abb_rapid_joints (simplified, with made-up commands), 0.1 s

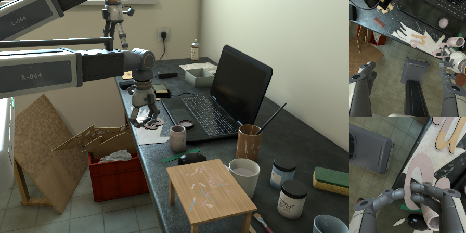R joints -23 83 126 0 -84 1, 549 40 83, -1 0 -100, 93 37 -1, 9, tips 0 -14 129, 12 12 130, -12 13 131. L joints 10 111 97 0 -111 90, 527 257 329, 0 0 -100, 17 -99 0, 126, tips 0 75 145, 12 -74 147, -12 -74 147. Torso joints 686. Camera 241 -839 579, 39 81 -44, 90 -44 1
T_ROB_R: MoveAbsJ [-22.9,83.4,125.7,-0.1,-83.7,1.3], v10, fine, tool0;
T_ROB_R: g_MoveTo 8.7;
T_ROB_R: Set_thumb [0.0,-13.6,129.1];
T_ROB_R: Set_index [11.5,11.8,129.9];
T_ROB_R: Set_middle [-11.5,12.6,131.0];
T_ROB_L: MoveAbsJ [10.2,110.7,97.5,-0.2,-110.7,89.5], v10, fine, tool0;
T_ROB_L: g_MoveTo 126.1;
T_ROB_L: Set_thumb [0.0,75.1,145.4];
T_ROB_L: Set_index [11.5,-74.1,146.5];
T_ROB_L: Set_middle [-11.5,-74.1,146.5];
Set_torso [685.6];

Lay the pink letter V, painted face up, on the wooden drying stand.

T_ROB_R: MoveAbsJ [-23.0,85.4,123.0,-0.1,-85.8,1.4], v150, fine, tool0;
T_ROB_R: g_MoveTo 0.0;
T_ROB_R: Set_thumb [0.0,-11.2,127.7];
T_ROB_R: Set_index [11.5,10.3,129.2];
T_ROB_R: Set_middle [-11.5,10.1,130.0];
